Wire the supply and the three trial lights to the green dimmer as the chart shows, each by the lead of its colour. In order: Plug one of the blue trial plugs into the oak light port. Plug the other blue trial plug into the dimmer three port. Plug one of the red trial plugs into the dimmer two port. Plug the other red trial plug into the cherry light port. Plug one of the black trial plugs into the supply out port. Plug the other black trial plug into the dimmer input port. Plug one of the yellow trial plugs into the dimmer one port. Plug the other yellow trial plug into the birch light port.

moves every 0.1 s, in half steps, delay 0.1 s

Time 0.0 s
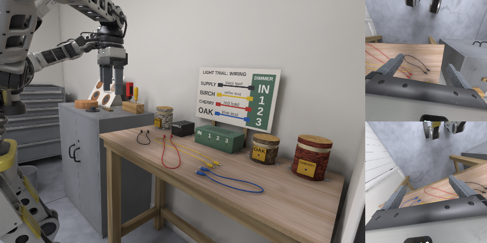C513 R445519413500600500441500581110e434463342 L409517498500600500441500581110e350479536

hold
B500500497
B500500489
B500500479
L501500498 B500500468
B500500458
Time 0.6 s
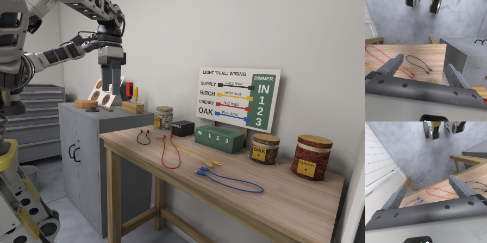C513 R445519407500600500446500584110e429463337 L413517494500600500446500584110e357479535

R500500497 B500500449
B500500441
L501500498 B500500434
B500500429
B500500425
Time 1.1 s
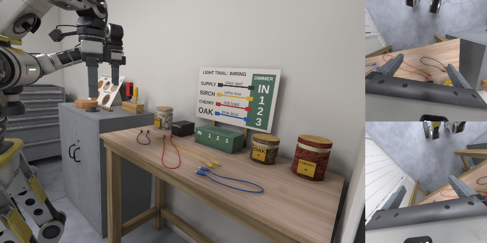C513 R439519384500600500467500594110e408463319 L429517476500600500466500594110e383479529

B500500422
B500500421
B500500421
B500500423
B500500426
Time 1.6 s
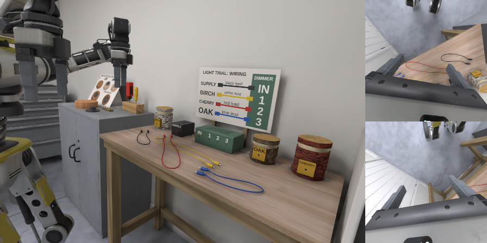C513 R424519358500600500496500600110e375463305 L441517449500600500496500600110e413479513

B500500430
B500500436
B500500444
B500500452
L499500502 B500500461
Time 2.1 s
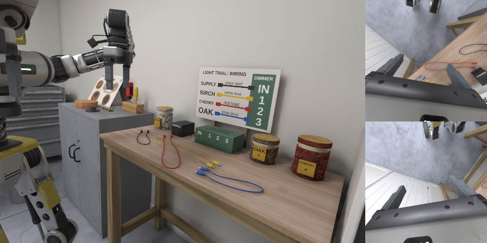C513 R408519341500600500519500598110e348463301 L445517426500600500519500598110e433479495

B500500471
R502500501 B500500482
B500500492
L500500503 B505500498
B513500500
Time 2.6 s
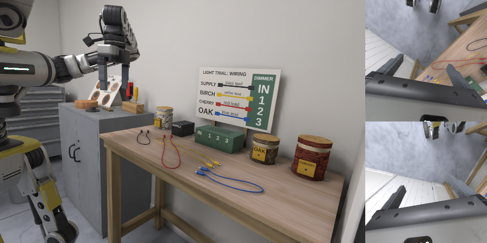C513 R404519338500600500525500597110e342463301 L446517420500600500525500597110e438479490

B524500500
B534500500
B543500499
B551500499
B557500499
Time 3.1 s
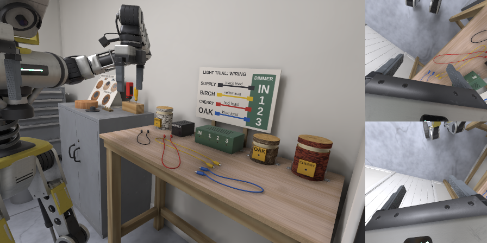C513 R423519333500600500525500597110e360463296 L465516415500600500525500597110e457479485

B562500499
B565500499
B567500499
B567500499
B566500499
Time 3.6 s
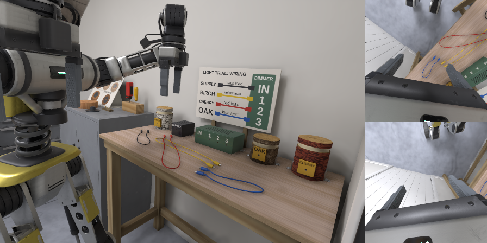C513 R457519324500600500526500597110e394463287 L499517405500600500525500597110e492479475

L500500500 B563500500
B558500500
B551500499
B544500499
B536500499
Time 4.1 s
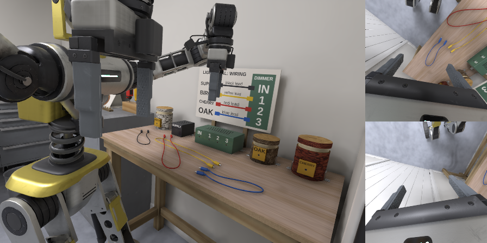C513 R486519316500600500526500597110e423463280 L529517397500600500525500597110e521479467

B527500500
B517500500
hold
B500500504
B499500512
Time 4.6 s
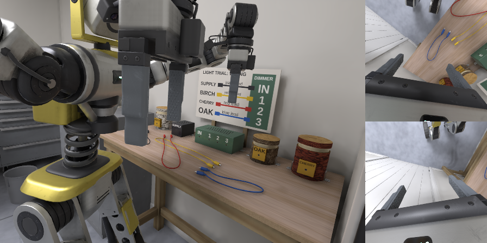C513 R494519314500600500525500597110e431463278 L536517396500600500525500597110e529479466

B500500522
R504500501 B501500531
L502500501 B501500539
B500500546
B500500553
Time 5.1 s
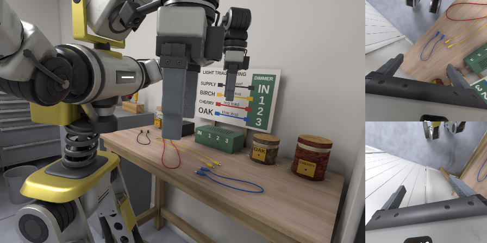C513 R504519322500600500513500599110e446463278 L536517408500600500513500599110e519479477

L499500502 B500500560
R502500501 B500500566
B500500571
B500500575
B500500578
